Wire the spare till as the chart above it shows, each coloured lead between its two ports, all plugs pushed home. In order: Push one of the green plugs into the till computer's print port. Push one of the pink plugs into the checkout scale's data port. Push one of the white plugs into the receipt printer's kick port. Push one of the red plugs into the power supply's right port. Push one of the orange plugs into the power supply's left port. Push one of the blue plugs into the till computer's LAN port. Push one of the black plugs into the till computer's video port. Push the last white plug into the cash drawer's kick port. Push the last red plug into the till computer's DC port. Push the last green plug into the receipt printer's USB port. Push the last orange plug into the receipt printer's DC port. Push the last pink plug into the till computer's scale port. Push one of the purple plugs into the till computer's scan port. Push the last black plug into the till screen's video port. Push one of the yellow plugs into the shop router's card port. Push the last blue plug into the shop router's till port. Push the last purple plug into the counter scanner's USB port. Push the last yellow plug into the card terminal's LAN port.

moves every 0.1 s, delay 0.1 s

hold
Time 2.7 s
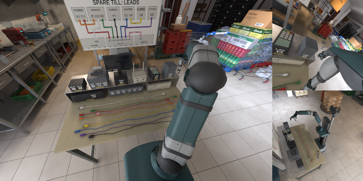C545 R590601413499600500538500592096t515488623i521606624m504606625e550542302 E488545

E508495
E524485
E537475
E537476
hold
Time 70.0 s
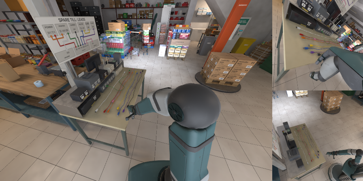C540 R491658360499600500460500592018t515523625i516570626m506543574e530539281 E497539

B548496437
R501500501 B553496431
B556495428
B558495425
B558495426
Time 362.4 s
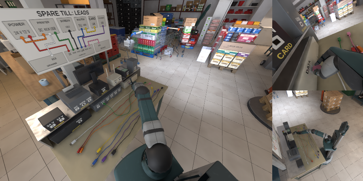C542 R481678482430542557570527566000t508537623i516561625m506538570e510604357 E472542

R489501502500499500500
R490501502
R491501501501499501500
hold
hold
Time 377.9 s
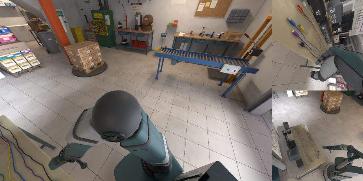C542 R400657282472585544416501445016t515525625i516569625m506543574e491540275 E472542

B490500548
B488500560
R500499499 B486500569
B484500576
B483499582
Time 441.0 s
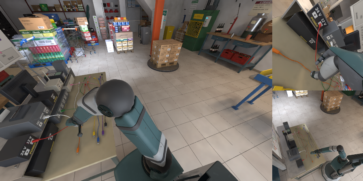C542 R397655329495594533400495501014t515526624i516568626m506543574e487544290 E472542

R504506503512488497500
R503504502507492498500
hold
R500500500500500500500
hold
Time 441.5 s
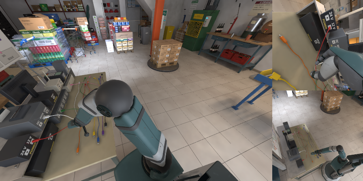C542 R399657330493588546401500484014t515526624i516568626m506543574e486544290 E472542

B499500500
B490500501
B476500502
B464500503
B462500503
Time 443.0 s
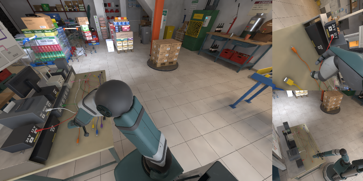C542 R398657330493588546401500484014t515526624i516568626m506543574e486544290 E472542

R486509479500495500500
R484511475500494500500
R485510475500494500500
R486509478500495500500
R489507482500496500500
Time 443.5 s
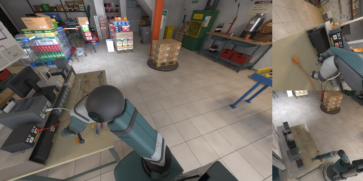C542 R391662319488588545403500475014t515526624i516568626m506543574e480547288 E472542

R491505486500497500500
R495503491500498500500
hold
hold
hold
hold
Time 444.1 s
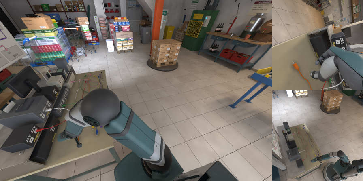C542 R387664314487588545404500471014t515526624i516568626m506543574e477549287 E472542

hold
R501511498
R502522497
R502531496
R502534496500500501500
R502532498
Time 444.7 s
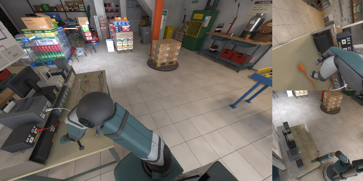C542 R388674313486589544404500471014t515526624i516568626m506543574e472552288 E472542

R501526500500500500500
R500520502
R499516502
R499512502
R500509502
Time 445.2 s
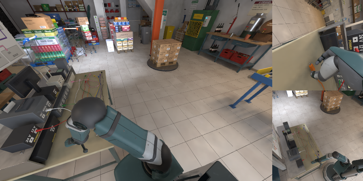C542 R388686313486588545404500471014t515526624i516568626m506543574e464560290 E472542

R500505501500500500500
R500501501
hold
Ri499500500
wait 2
Rt500504501i500494500
hold
Rt501504500i501493500m500500501
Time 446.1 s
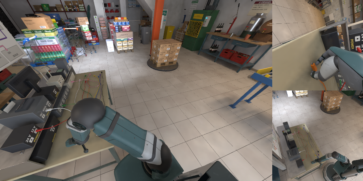C542 R388688314486588545404500471013t515527624i515567626m506543574e463562291 E472542

Rt501506500i501493500
Rt501506500i501493500
Rt500505500i501493500
Rt500505499i501492499
Ri501494498m500500499
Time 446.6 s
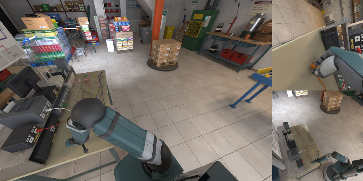C542 R388687314486588545404500471002t516534625i516559627m506543574e463562291 E472542

Rt500508497i501490496m500500497
Rt501513496i502487495
R499500501497503499500t501511496i502489496m500500497
R497500502492508498500t501507498i501493498m500500497
R496500504489511497500t501506498i501494498m500500497
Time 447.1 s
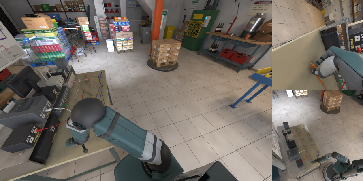C542 R388687314487589544404500473000t515535624i516557626m506543572e463562291 E472542

R495500504488513498500m500500497
R495500504488514498500t501508498i501493498m500500497
R496500504489514499500t501510497m500500497
R496500504489514500500t501508498i501494498m500500497
R497501504489515500500t501507498m500501498
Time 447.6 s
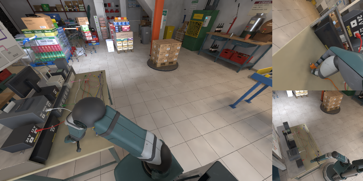C542 R386687315499597525400500496001t515534624i516556626m506544567e463562292 E472542

R497501505489515501500t501508498i501493498m500501498
R497501504490515501500t501510497i501492497
R497501504490515502500t501511497i501491497m500500498
R497501504490515502500t502512496i502490496
R498501503490515503500t502514496i502489496
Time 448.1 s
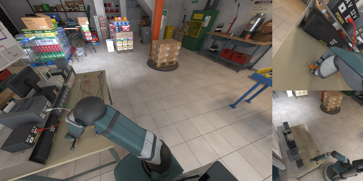C542 R384687316501600505403500523001t515534624i516556626m506545564e462563294 E472542

R498501503490515504500
R498501504491515505500t502513496
R499501504491515505500
R499501503491515505500
R499501503491514506500
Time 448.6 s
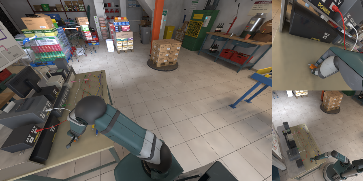C542 R383687317493599488413500549001t516535624i516556626m506545563e462564296 E472542

R499502503491514507500
R499502503491514507500
R499502502491514508500
R499502502491513509500
R499502503491513510500
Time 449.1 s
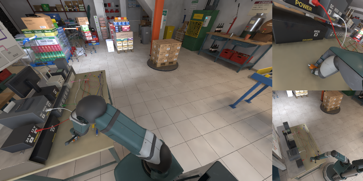C542 R382688318476594475429500570001t516535624i516556626m506545563e462565297 E472542

R499503503491513511500
R499503503492512511500
R498503503492511512500
R498504502492510513500
R498504502492510514500
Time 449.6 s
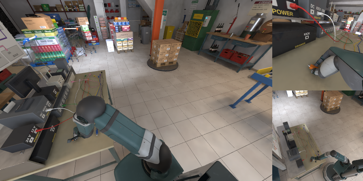C542 R380688319452583470446500584001t516535624i516556626m506545563e460568298 E472542

R498504503493509514500
R498504503493508515500
R498505502493508515500
R498505502493507516500
R497505503494506517500
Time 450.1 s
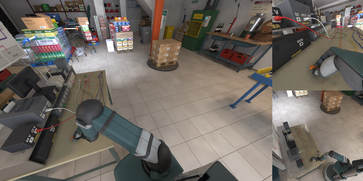C542 R378688320428563469461500592001t517535624i516556626m506545563e456575300 E472542

R497505503494505517500
R498504502496503513500
R499502501498501507500t499512496
R499501500
R499501500500500500500
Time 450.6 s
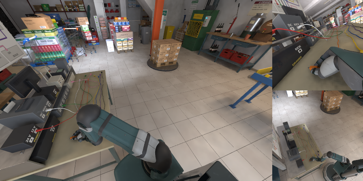C542 R377689321413541471468500595001t517535624i516556626m506545563e451584302 E472542

hold
hold
hold
Rt500518494i503483493
Rt501524491i504477490
Rt501524490i504477489
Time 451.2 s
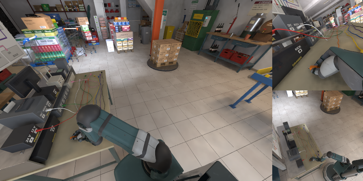C542 R376689321413541471468500595000t517536624i517555625m506545563e451585302 E472542

hold
Ri504476489
hold
hold
Rm499497502
Rm499498503
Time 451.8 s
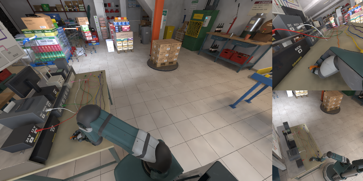C542 R376689321413540471468500595000t517536624i517556626m506545563e451585302 E472542

Rm500498503
Rm500498503
hold
Rm500498503
Rm500498503
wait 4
R501494500
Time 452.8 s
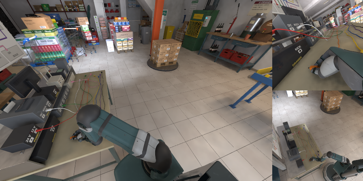C542 R376689321413540471468500595000t517536624i517556626m506539570e451585302 E472542

R501486500
R500478500
R500473499
R499463497498500498500
R500456495495500496500
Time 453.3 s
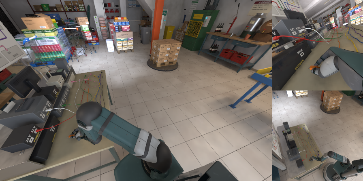C542 R377681321413541471468500595000t516536624i517557626m506539570e455577301 E472542

R501451491491501493500
R500451489488501490500
R499454487487502488500
R498458486487502487500
R493461485487502487500
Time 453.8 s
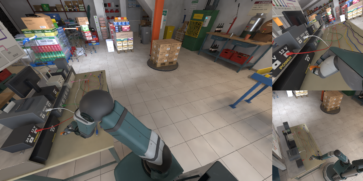C542 R377657317419547465472521594000t515536624i517557626m506539570e472554293 E472542

R487466484487502487500
R479479485490502490500
R474492487493501494500
R475500491495500497500
R480503493497500499500
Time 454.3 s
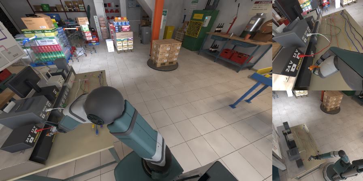C542 R369643309427553458481544588000t515536624i517557626m506539570e479547287 E472542

R486503495
R489502497499500500500
R494501498
hold
hold
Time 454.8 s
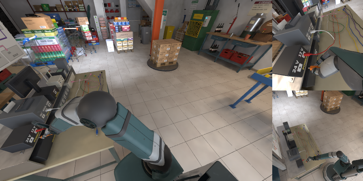C542 R361644306427553456482547587000t515536624i517557626m506539570e474551287 E472542

hold
hold
hold
hold
R496499499497502497500
R491499498494504494500
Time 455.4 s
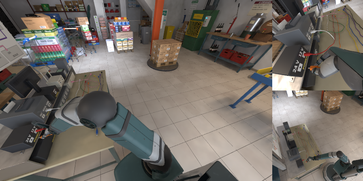C542 R361644306427553456482547586000t515536624i517557626m506539570e474551287 E472542

R489499497493505492500
R490499496494504492500
R489498496496503495500
R488499497498501498500
R490500497
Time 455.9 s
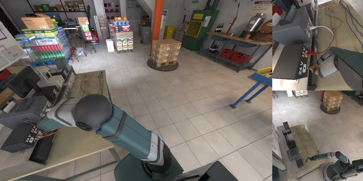C542 R355644304431556455494557582000t515536624i517557626m506539570e470554286 E472542

R493500498
R496500498
R496500499
R496500499
R497500498499500500500
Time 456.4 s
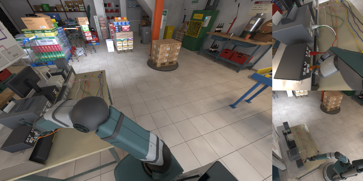C542 R352644304431556455493558581000t514536624i517557626m506539570e468556286 E472542

hold
R498500499
R498500500500500501500
hold
hold
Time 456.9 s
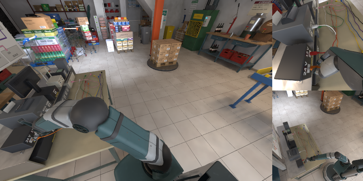C542 R351644303431556455494558581000t514537624i516557626m506539570e467556286 E472542

R499499499
hold
R497500498
R495500497499500499500
R492500495
